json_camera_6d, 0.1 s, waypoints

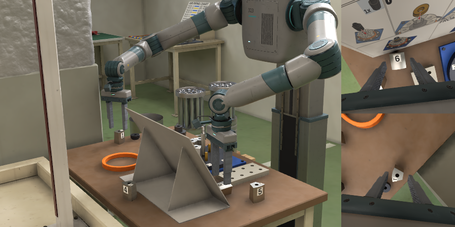R -233 56 2158, 3 96 28, -90 -9 42, 60. L 169 210 1622, 3 96 28, -37 -25 89, 72. Base. Camera 725, -3 -96 -28
{"right": {"position": [-0.233, 0.056, 2.158], "rotation": [-0.433, 0.264, -0.862, -0.901, -0.092, 0.424], "gripper": 0.060}, "left": {"position": [0.169, 0.210, 1.622], "rotation": [-0.927, 0.131, -0.353, -0.375, -0.246, 0.894], "gripper": 0.072}, "base": [0.000, 0.000, 0.000]}

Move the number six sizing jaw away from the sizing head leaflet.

{"right": {"position": [-0.233, 0.056, 2.158], "rotation": [-0.429, 0.265, -0.864, -0.903, -0.090, 0.420], "gripper": 0.060}, "left": {"position": [0.170, 0.243, 1.629], "rotation": [-0.920, 0.136, -0.368, -0.391, -0.244, 0.888], "gripper": 0.072}, "base": [0.000, 0.000, 0.000]}
